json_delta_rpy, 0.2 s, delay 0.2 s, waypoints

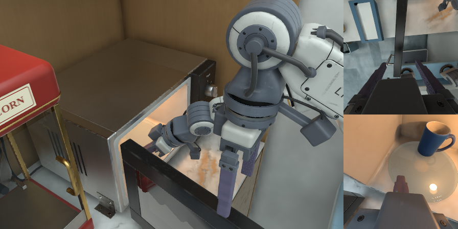R 876 68 946, 70 20 -69, 27 -96 -1, 0. L 544 215 1174, 0 0 -100, 0 -100 0, 80. Camera 461 518 1532, 44 -67 -59, -84 -54 -1

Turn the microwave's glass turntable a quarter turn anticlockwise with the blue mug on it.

{"right": {"position": {"x": 36.6, "y": 15.1, "z": -28.9}, "rotation": {"roll": -0.5, "pitch": -0.1, "yaw": -0.1}, "grip": 0.02}, "left": {"position": {"x": -0.1, "y": 0.0, "z": 0.2}}}
